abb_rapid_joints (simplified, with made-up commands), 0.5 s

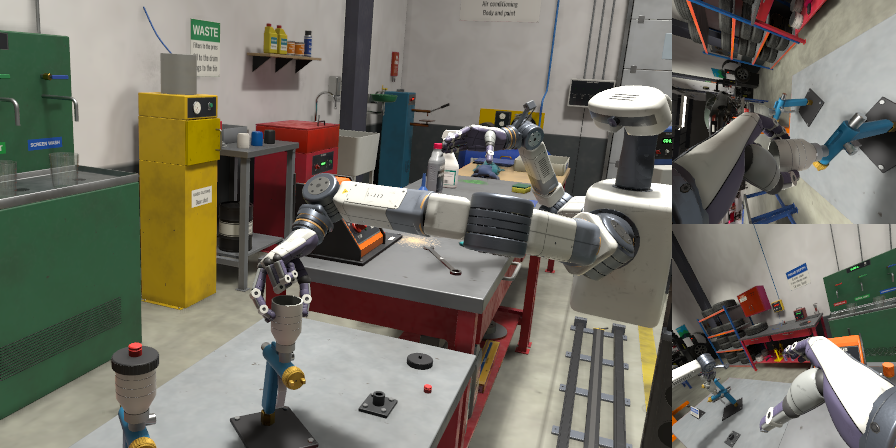R joints 66 49 -24 126 85 -58 74, 451 -77 470, -1 90 -43, 94 16 31, 96, tips 15 -12 123, 21 106 124, 4 106 125, -13 107 122, -28 104 102. L joints -47 111 44 79 57 -94 48, 481 670 255, -46 32 -83, -57 -82 0, 45, tips 15 -18 124, 24 -77 125, 7 -77 125, -10 -42 56, -22 -41 51. Torso joints 608. Base. Camera -90 1501 654, 49 -84 -24, -86 -51 5
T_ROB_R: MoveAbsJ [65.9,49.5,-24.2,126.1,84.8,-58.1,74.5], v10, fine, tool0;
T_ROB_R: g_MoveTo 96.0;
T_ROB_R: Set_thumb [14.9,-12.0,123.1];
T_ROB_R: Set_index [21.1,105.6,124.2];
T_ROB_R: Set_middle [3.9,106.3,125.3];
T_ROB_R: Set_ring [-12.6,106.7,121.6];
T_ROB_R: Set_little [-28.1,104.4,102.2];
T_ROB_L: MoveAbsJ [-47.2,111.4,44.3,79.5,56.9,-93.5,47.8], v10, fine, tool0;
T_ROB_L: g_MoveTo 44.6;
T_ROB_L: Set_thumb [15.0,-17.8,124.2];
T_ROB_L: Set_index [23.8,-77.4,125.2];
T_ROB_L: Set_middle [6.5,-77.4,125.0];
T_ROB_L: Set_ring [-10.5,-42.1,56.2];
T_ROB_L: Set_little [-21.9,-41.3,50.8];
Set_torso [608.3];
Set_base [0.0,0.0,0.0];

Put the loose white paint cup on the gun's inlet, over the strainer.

T_ROB_L: MoveAbsJ [-38.9,100.8,43.6,90.7,50.8,-84.5,31.5], v100, fine, tool0;
T_ROB_L: g_MoveTo 29.7;
T_ROB_L: Set_thumb [17.1,-40.3,119.4];
T_ROB_L: Set_index [22.4,-66.0,124.1];
T_ROB_L: Set_middle [6.3,-66.1,122.1];
T_ROB_L: Set_ring [-10.7,-42.3,56.0];
T_ROB_L: Set_little [-21.5,-41.3,50.7];
